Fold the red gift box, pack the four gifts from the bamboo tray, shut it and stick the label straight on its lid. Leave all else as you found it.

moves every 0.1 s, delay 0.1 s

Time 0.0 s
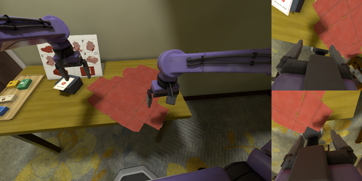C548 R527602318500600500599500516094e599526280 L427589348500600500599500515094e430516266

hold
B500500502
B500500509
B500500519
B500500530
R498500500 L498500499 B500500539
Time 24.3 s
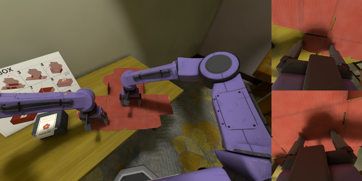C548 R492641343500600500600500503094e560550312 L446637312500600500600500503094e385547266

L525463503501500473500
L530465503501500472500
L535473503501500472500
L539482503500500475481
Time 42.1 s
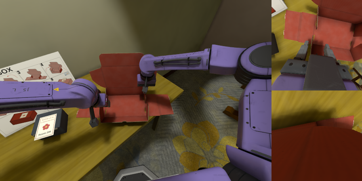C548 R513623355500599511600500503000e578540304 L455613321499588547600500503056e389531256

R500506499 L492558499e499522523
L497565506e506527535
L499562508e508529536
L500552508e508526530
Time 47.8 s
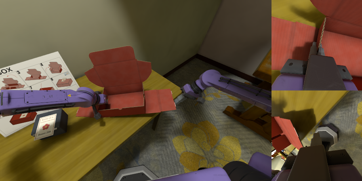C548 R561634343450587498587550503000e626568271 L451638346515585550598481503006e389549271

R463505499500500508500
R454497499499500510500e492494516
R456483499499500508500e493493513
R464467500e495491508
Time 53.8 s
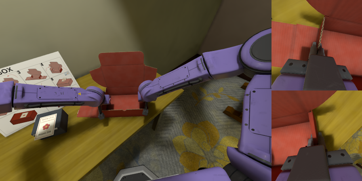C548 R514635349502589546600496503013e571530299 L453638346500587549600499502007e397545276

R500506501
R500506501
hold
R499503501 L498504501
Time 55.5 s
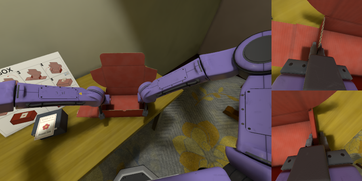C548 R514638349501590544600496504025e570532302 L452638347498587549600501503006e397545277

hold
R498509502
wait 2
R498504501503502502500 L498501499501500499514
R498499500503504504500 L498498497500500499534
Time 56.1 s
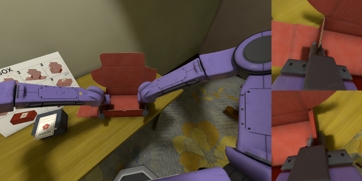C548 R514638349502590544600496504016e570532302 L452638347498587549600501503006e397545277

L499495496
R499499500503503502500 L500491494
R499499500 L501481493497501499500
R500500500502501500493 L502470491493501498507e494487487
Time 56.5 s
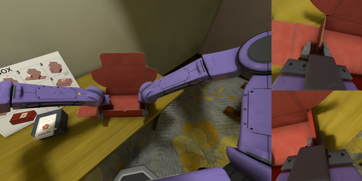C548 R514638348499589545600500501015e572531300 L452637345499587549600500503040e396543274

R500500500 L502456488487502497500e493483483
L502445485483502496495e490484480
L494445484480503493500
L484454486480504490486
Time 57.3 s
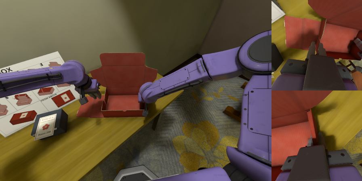C548 R514637348499589545600500501014e572531300 L442615339516597518599483500013e383544261

R525498506 L433510503487504479500
R527497507500500501500 L438516502488503480500
R521499505500500504500 L451530501491502483500
R512500504500500507500 L464543501495501486500
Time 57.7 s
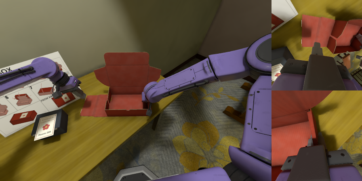C548 R521637349499589546600500501014e578531298 L422618339538592504592462500000e377555258

R505501501500500511500 L477548500498501490500
R503501500500500513500 L486544500499500493500
R502501500500500514500e532515494 L493530500500500496500
R502501500500501513500
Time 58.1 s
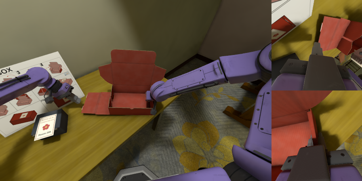C548 R523637350490588546599510501014e587534296 L415632339549587500587451500000e376562259

R501501500500500510500
hold
hold
hold
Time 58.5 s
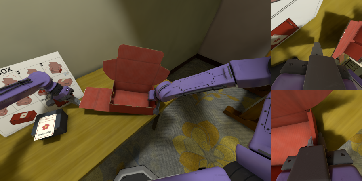C548 R523637350482587545598520501014e592536295 L414634339549587501587451500000e375563259

hold
hold
L519503500500500495500
L536505500500500491500e502507505
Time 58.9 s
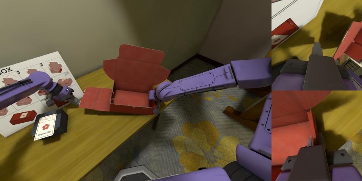C548 R524637350481587545598521501014e592537295 L414634339549587501587451500000e376563259

L546497500500500490500e503506507
L544483500500500492500
L536466500500500495500
L531455500500500497500
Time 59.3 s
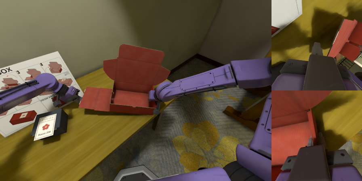C548 R524637350481587545598521501014e592537295 L427633339557582500582443500000e377563261

L530449500
R500501500501501499500 L532451500500500499515
R499501500501500494500 L535471502501500500500e507488506
R499501500501500488500 L536495504502499500526
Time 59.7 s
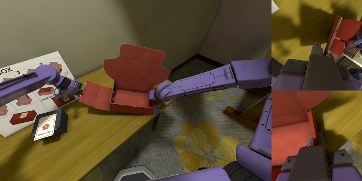C548 R524637350481587545598521501014e592536296 L436618340559581501581441500015e378557261

R498501500501500483500 L531516506504497502500
R497501500501500482500 L526525507506496504511
R497500500502500486500 L525517508508495508500
L527505508509494512504
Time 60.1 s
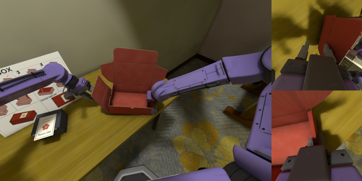C548 R523638350495589545600505500014e581532298 L446621341556582505583444500052e380557264

L531496509510494515500
L533493509510494516505
L534496509511495515500e527471515
L535501509512495513503
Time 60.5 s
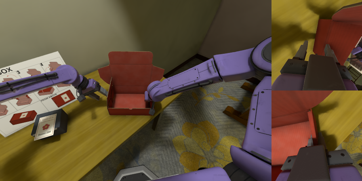C548 R523638350500589545600500499014e579532298 L454621344543589517590457500059e387548268

L534508509515494512500
L528516508517493511500
L519522506518494513500e540468512
L510526505517495515495e545469513
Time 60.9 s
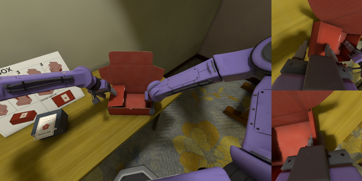C548 R523638350500589545600500499014e578531298 L463623347529590533595469500062e397539272

L502527504512497519500
L496527504508499521490
L492526503504500524500
L490524503502500524495
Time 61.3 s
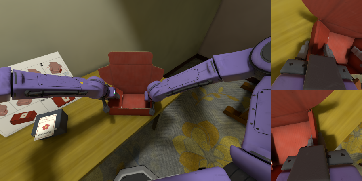C548 R523638350500589545600500500014e578532298 L465631348511588545599488500053e411533277

L490518502
L490511501500500510494
L490503500
L490499500500500501488
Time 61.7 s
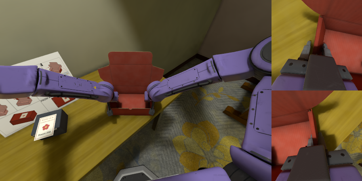C548 R523638350500589545600500500014e578531298 L462636349496588546600505500043e419532279

L490497500
L490496501500499501490
L493497501500499502490
L495499502500499503490
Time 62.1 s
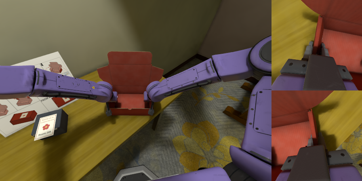C548 R522638350499589545600501500014e578532299 L461635348498589546600502500025e417532278

L497501502500499504490
L497504501500499504490
R504500501 L498506501500499504490
L499509501500499504491
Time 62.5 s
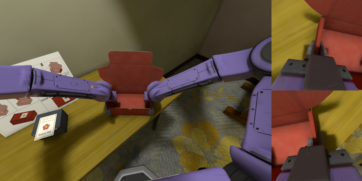C548 R522638350499589545600501500014e578532299 L461635349499589546600501500018e416532278

L499508501500499505491
L499506500500499505491
L499505500
hold
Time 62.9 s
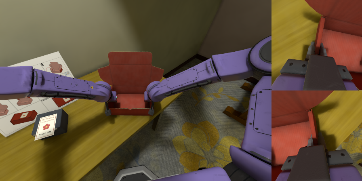C548 R523638350500589545600500500014e578532299 L462636349500589546600500499017e417532279

hold
L500504501500499506513
L500503501500499505510e508501503
L499498501
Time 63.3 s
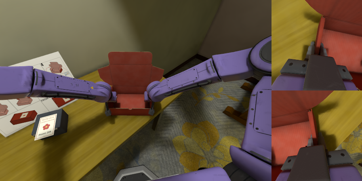C548 R523638350500589545600500500014e578531298 L461637349498589546600503500029e418532279

R501500501 L495494500500499502474
L495493500
L496497500
L498499501500500503500
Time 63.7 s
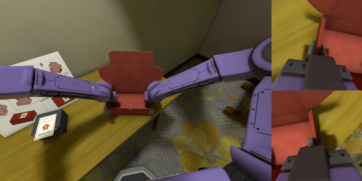C548 R522638350499589545600501500014e579531298 L461635349497589546600503500013e417532278

L500501501
L500504501
L500506501
R501500501 L500506501
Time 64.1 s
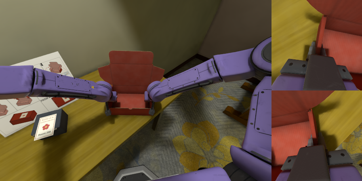C548 R523638350499589545600501500014e579531298 L461635349497589546600503500013e417532279

hold
hold
hold
hold
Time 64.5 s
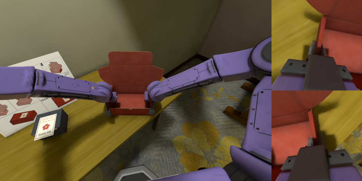C548 R523638350500589545600500500014e578531298 L461636349498589546600502499013e417533279

L500504500500499503508
L500507500
L500512500500499503500
L501515500
L501516500
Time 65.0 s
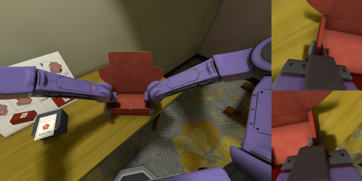C548 R523638350500589545600500500014e578532299 L461637349497589546600504500014e418533280

R500500501 L501515500500499502510
L501515500500499502493
R500500502 L501512501501499502490
hold
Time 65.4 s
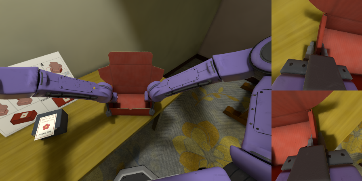C548 R523638350500589545600500499014e578532299 L461638349497589545600504499014e418533280

hold
L500511502
hold
hold
R500500501501500500507 L502506501503500499495
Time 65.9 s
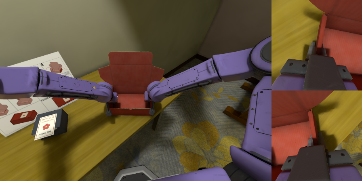C548 R523638350500589545600500499014e578532299 L461638349497590544600504499015e418533281

R501499501501501500500 L503500500503501496500e493501498
R501495500 L504495500503501496500
R501490500 L503490500
R501490500 L503490500
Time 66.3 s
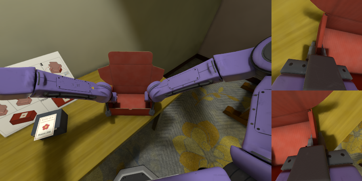C548 R523636349501589546600500499014e579530297 L462637348499589545600501499014e416533279

hold
hold
hold
hold
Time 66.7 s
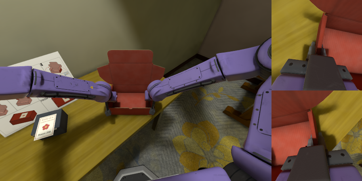C548 R523635350501588547600500499014e579529296 L462635348500589546600501499014e416532278

hold
hold
B499500509
L501499500 B497500525
L500499500 B496500544
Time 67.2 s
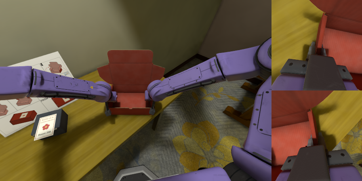C548 R523635349500588547600500499014e577529297 L462635348500589546600501499014e415532277

R497500499 B494500559
R497500499499500500500 L498499499 B493500568
B493500571
R499500499 B494500568
